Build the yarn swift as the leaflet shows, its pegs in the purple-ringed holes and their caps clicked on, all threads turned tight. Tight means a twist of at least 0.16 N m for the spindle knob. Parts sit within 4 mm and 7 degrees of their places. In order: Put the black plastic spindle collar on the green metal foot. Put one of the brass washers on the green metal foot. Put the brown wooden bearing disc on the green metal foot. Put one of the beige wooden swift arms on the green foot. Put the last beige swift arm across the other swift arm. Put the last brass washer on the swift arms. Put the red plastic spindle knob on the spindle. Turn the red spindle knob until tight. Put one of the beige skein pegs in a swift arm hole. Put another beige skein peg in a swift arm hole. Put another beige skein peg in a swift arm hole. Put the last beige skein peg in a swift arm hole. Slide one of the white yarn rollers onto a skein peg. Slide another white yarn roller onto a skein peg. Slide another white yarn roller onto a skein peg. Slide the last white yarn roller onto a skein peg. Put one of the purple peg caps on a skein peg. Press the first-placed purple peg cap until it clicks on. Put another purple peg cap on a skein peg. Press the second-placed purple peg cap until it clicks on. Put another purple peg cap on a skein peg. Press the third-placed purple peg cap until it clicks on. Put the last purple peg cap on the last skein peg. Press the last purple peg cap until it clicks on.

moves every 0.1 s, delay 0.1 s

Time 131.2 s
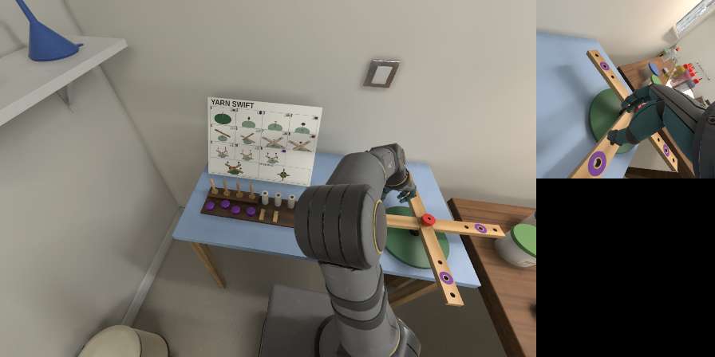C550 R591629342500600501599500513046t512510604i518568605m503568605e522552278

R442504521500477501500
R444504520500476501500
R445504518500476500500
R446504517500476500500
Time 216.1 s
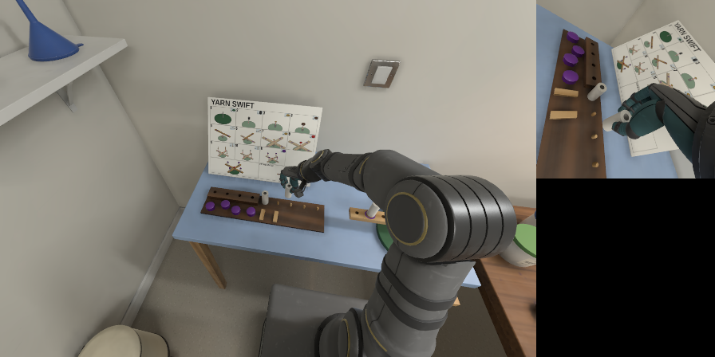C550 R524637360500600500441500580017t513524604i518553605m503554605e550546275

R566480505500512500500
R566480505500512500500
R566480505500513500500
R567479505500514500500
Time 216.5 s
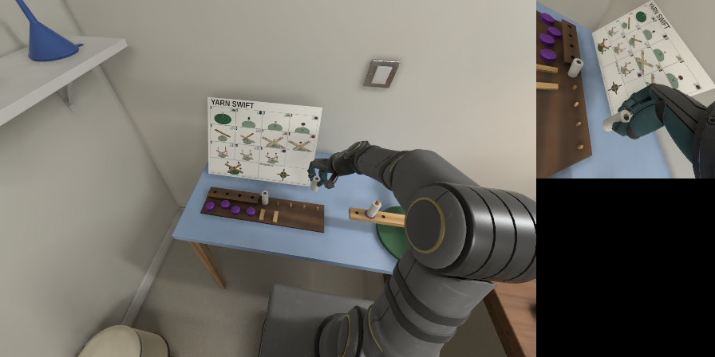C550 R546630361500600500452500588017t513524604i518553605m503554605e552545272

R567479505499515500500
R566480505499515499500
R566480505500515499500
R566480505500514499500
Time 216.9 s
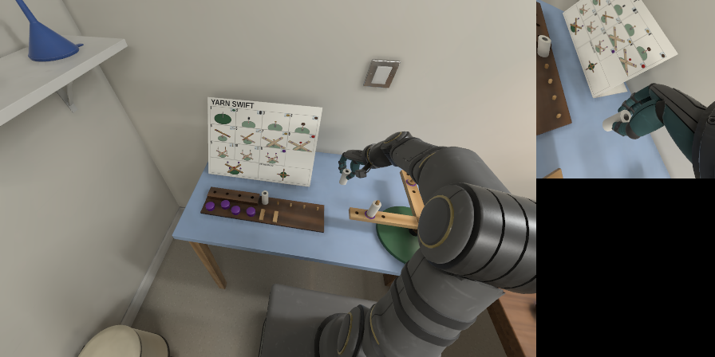C550 R569623363500600500468500595017t513524604i518553605m503554605e556546272

R566479505500514500500
R566480505500513500500
R566480505500513500500t501509498m500496499
R566480505500512500500t501510498i500494499
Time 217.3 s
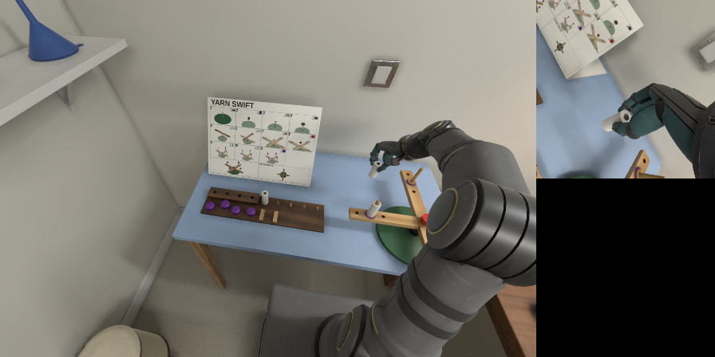C549 R592618367500600500485500599017t513524604i518553605m503554605e560550279

R565480505500511500500t501511497i500493498
R562481505500510499500
R555483504500508499500
R545486503501506499500i499494498
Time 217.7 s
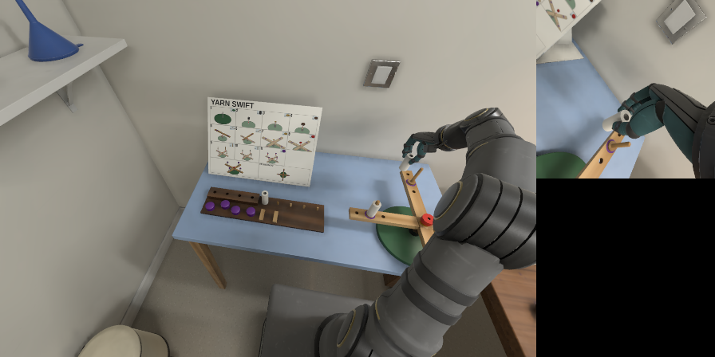C549 R614611369500600499498501600016t513525604i518553605m503554606e568556284

R534489502
R525492502t501509498i499495498
R516495502t501507498
R510497501500500500500
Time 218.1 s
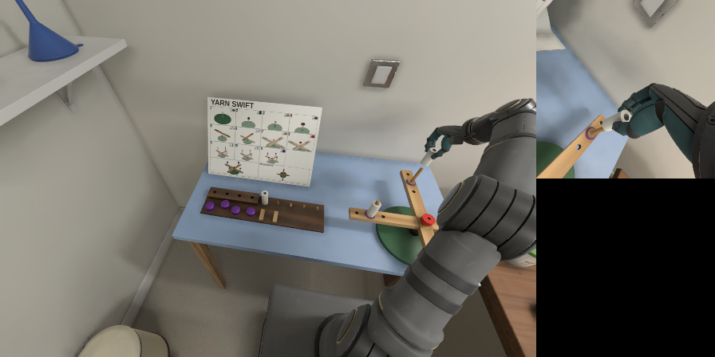C549 R625607369500600500502500600016t513525604i518553605m503554606e573559287

R505498500i500496499
R503499500m500497499
hold
hold
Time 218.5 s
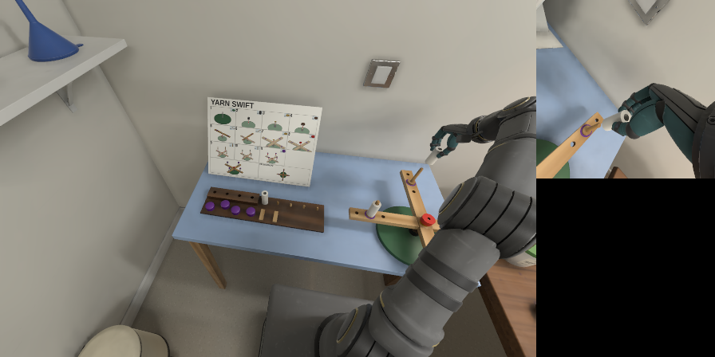C549 R628607369500600500502500600017t513524604i518553605m503554606e575561288

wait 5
R499499500
hold
hold
hold
R498509501500500499500
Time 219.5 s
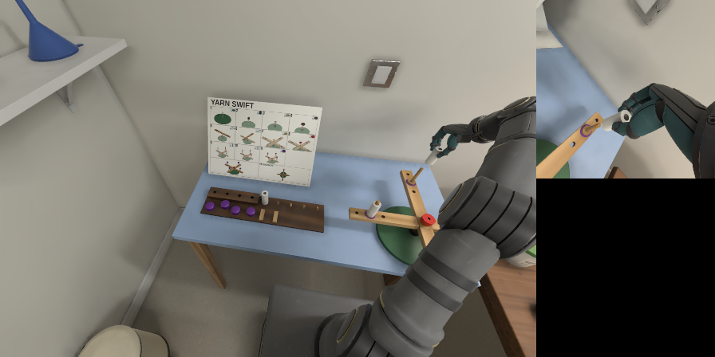C549 R627607369500600500502500600017t513524604i518553605m503554606e575561288

R496517502501500498500
R495526502
R496528502
R498531501
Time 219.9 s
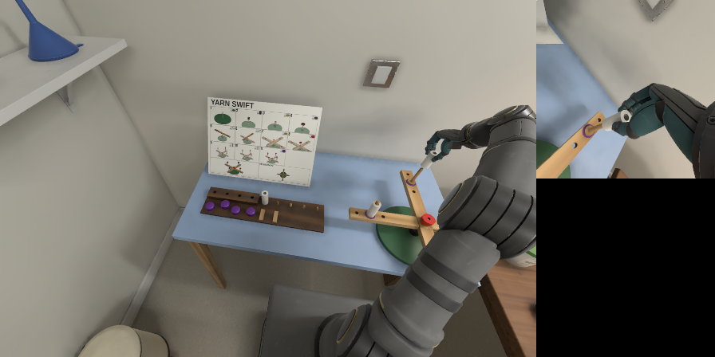C549 R626613370502600501502499600017t513524604i518553605m503554606e574560287

R500531500
R501532499
R501531499
R502528500
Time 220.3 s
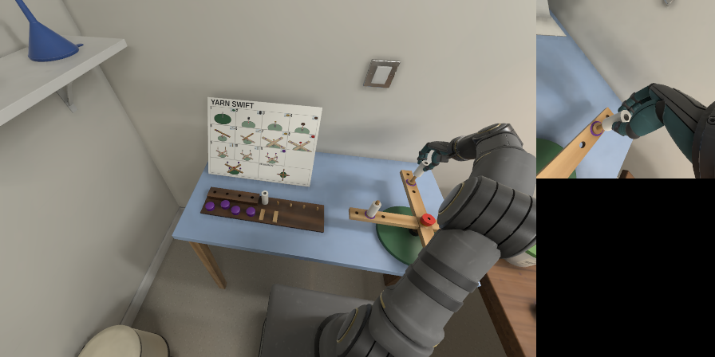C549 R626625370502600501502499600017t513524604i518553605m503554606e575562288

R502524500
R501516500
hold
hold
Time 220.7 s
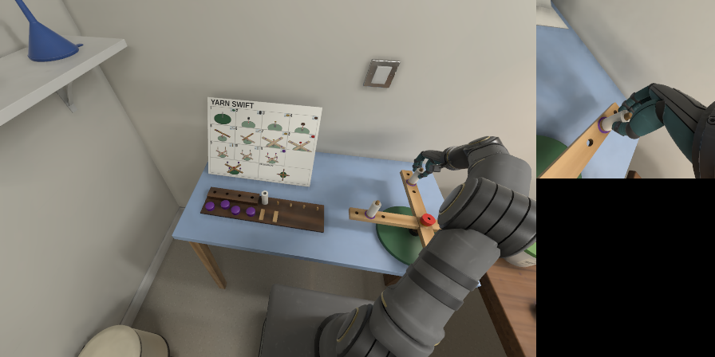C549 R627631370502600501502499600017t513524604i518553605m503554606e576563289

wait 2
R500499500t500504499i500498499m500498499
R500498500t499500500i500499500m500499500
R501496500t500499500i500501500m500501500
R501494500t500499500i500502500m500502500
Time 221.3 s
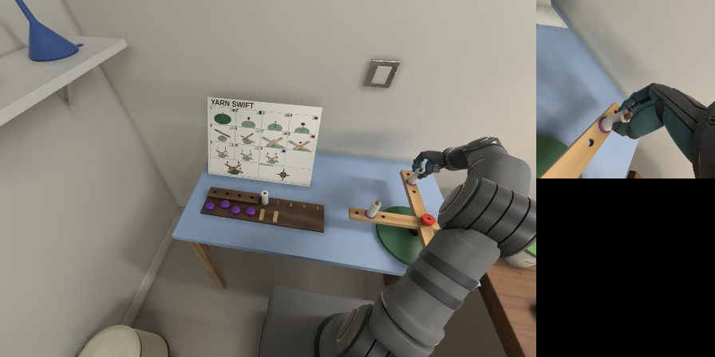C549 R627631370502600501502499600018t513523604i518554605m503554606e576563289

R500487500t500498500i500503500m500503500
R499479500t500497500i500503500m500503500
R495471500t500495500i500506500m500506500
R489470499500498500500
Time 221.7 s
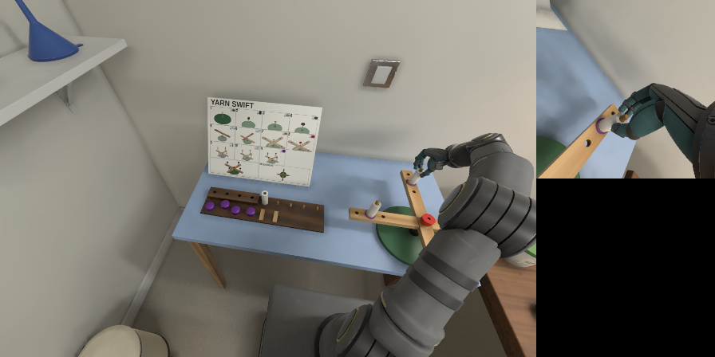C549 R627628370502600501502499600023t513521604i518557605m503557606e576562288

R471480498500495500500m501504499
R453493497500492500500m501501499
R439504497500488500500t500499500
R434510497499486500500
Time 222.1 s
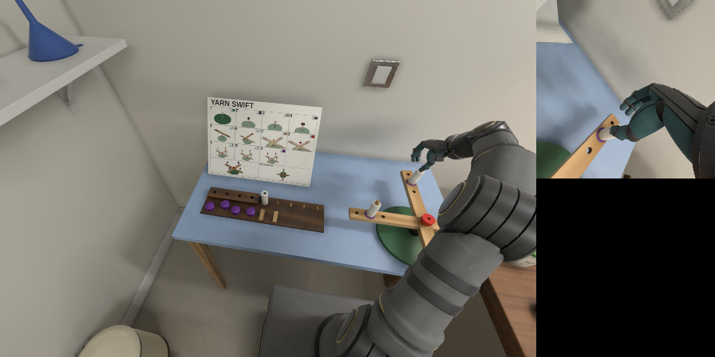C549 R616620369502600501496499600031t513518604i518561605m503562605e569555284

R433513496499484501500
R433514496499483501500
R433514496500482501500
R433513497500481501500
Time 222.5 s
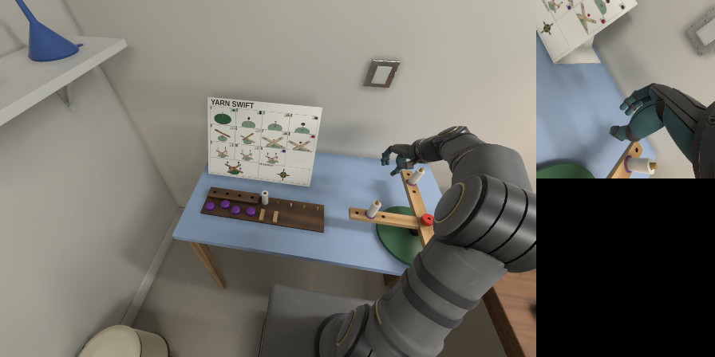C549 R593625368502600501477499597032t513517604i518562605m504562605e562551280

R433513496499480501500
R433513496499480501500
R433514496499480500500
R434514496500480500500
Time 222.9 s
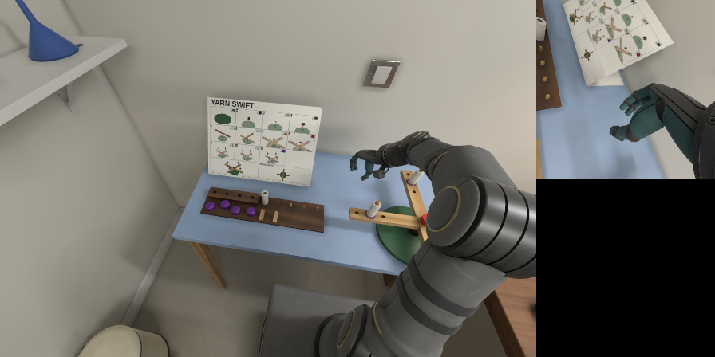C549 R569629367501600501455500589032t513517604i518562605m504562605e558549279

R434514497500479500500
R434513497500480501500
R433514497499480501500
R433513496499481501500
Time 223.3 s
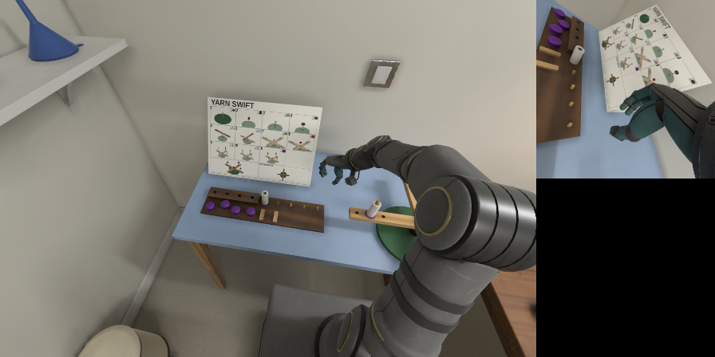C550 R549632364501600501436500577032t513517604i518562605m504562605e557548277

R433514496499482501500
R434513496500484501500
R435513496500486500500
R438512497500488500500
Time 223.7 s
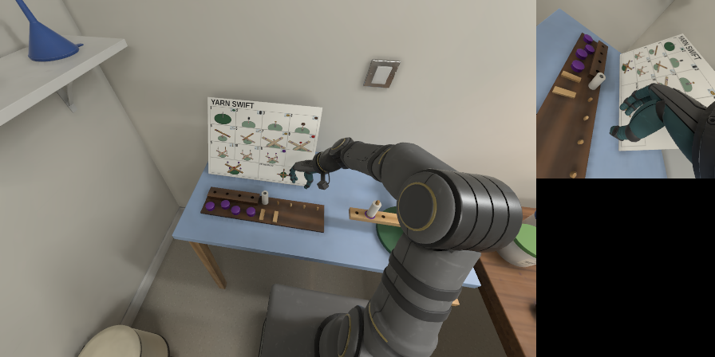C550 R525637362500600500421500562032t513517604i518562605m504562605e554550282

R447511497500490500500
R456509498500493501500
R468506498500496501500
R477505499
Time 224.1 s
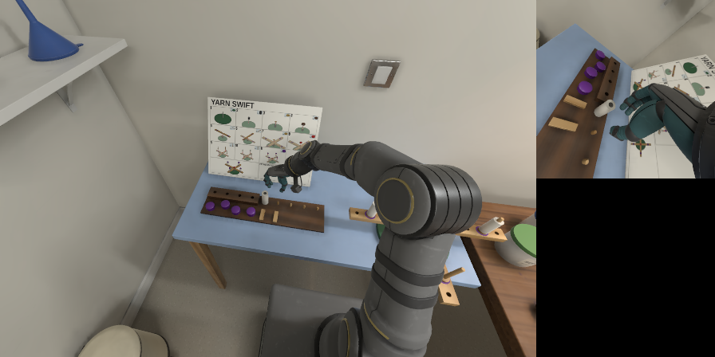C550 R506641361501600500414501551032t513517604i518562605m504562605e550552287

R485503499
R491502500
R496500500
hold
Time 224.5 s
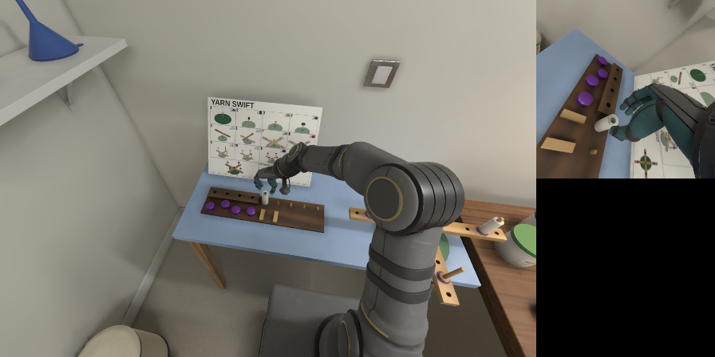C550 R499643361500600500413500550032t513517604i518562605m504562605e547554289

R500499500
hold
hold
hold
R501500500
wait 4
R501499500
hold
hold
R502511500
R502522500
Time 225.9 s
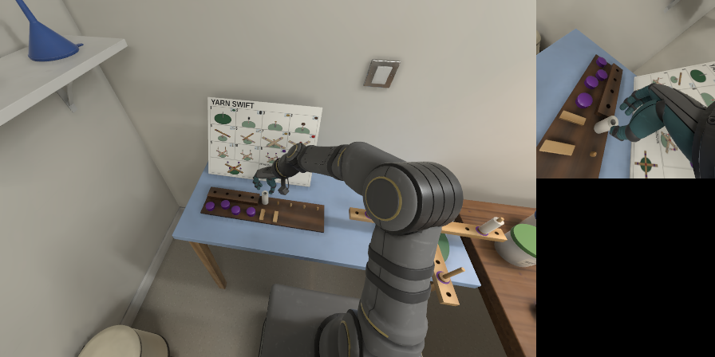C550 R498643361500600500413500550032t513517604i518562605m504562605e547554289

R502527500
R501523501e500509511
R501514500
hold
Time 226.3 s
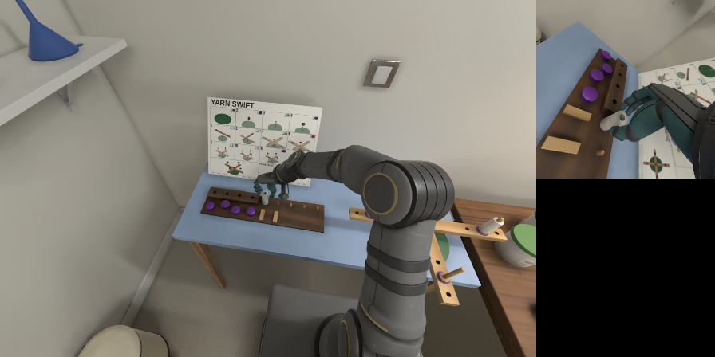C550 R499651361500600500413500550032t513517604i518562605m504562605e548557293

hold
hold
Rt500503500i499498500m500498500
Rt500505500i499495500m500496500
Rt500505500m500496500
